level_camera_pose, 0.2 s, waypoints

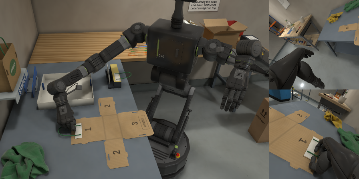R -260 802 778, 24 97 8, 25 1 -97, 7, tips 18 31 106, 18 63 106, 7 44 67, -10 42 58, -22 41 52. L 409 535 710, 0 100 0, 46 0 89, 96, tips 15 12 123, 21 -106 124, 4 -106 125, -13 -107 122, -28 -104 102. Base. Camera 799, 3 58 82, 100 -5 0
R435701444524597508525501403007t500500500i500500500m500500500r500500500l500500500 L602634428500600500546500589096t500500500i500500500m500500500r500500500l500500500 B500500500

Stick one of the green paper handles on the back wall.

R435699445524597508525502403018t499493502i499507503m500500506r500497504l501499506 L602634427t500499501
